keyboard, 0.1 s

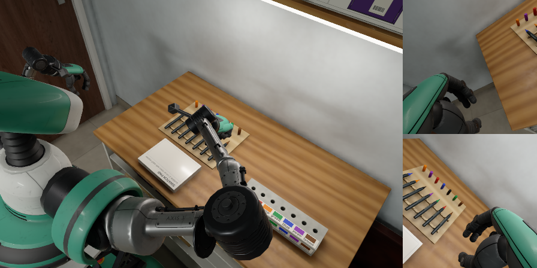R 49 735 621, 0 100 0, 53 0 85, 25, tips 15 27 124, 24 67 126, 6 67 125, -10 40 66, -21 39 59. L -455 749 883, 0 100 0, -53 0 -85, 25, tips 15 -27 124, 23 -66 125, 7 -67 125, -10 -40 66, -21 -39 59. Base. Camera 970, 1 75 66, 100 -2 0

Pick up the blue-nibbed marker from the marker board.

R> x1 L> x1 B 11 9 -0.1
